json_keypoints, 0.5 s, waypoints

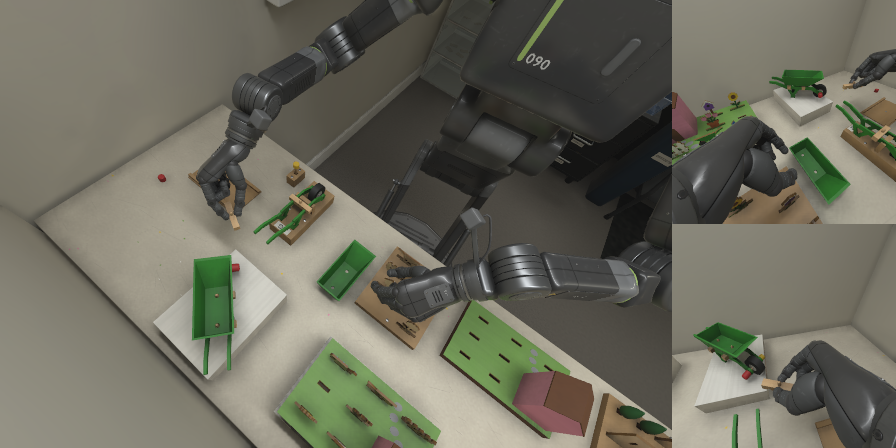R 442 -407 910, 38 48 -79, 78 -63 0, 1, tips 15 35 124, 16 57 125, 7 45 63, -10 43 56, -22 42 51. L 406 -80 910, -23 -51 -83, -91 41 0, 13, tips 15 -27 124, 16 -67 126, 6 -43 75, -10 -40 66, -21 -39 60. Base. Camera 649 -136 1457, -47 -13 -87, -48 87 13
{"right": {"points": [395.4, -464.2, 1004.5, 433.5, -400.6, 909.5, 449.7, -413.7, 909.5], "thumb": [15.2, 35.1, 123.8], "index": [16.2, 57.1, 125.2], "middle": [6.5, 44.7, 62.8], "ring": [-10.1, 43.1, 55.7], "little": [-21.9, 41.8, 50.6]}, "left": {"points": [432.7, -19.0, 1009.8, 390.3, -72.9, 910.0, 420.9, -86.6, 910.0], "thumb": [15.2, -26.7, 124.2], "index": [15.7, -67.0, 125.7], "middle": [6.1, -43.4, 74.7], "ring": [-10.0, -40.1, 65.7], "little": [-21.5, -38.9, 60.1]}, "base": [0.0, 0.0, 0.000]}

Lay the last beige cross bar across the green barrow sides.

{"right": {"points": [360.6, -425.4, 992.3, 374.1, -349.0, 900.2, 393.2, -355.0, 900.1], "thumb": [16.2, 45.9, 120.3], "index": [17.9, 47.5, 121.7], "middle": [6.5, 44.8, 62.7], "ring": [-10.2, 43.5, 55.5], "little": [-21.6, 41.8, 50.5]}, "left": {"points": [432.9, -19.2, 1009.6, 390.4, -73.2, 909.8, 420.9, -86.8, 909.8], "thumb": [15.3, -26.4, 124.3], "index": [15.6, -67.1, 125.7], "middle": [6.1, -43.4, 75.0], "ring": [-10.0, -40.2, 65.5]}, "base": [0.0, -0.1, 0.000]}
